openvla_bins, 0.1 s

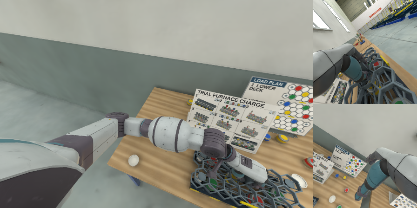R 769 -90 166, 0 70 72, 34 -67 66, 119, tips 21 -14 152, 30 130 154, 6 130 155. L 381 319 461, 38 73 57, -84 1 54, 8, tips 21 -40 153, 32 -70 154, 7 -68 154. Base. Head 20 46. Camera 675, 0 -69 -72

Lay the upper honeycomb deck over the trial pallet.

128 128 128 128 128 128 255 128 128 128 128 128 128 128 128 128 128 128 128 128 128 128 42 128 131 128 128 124 128 128 123 128 128 128 128 128 128
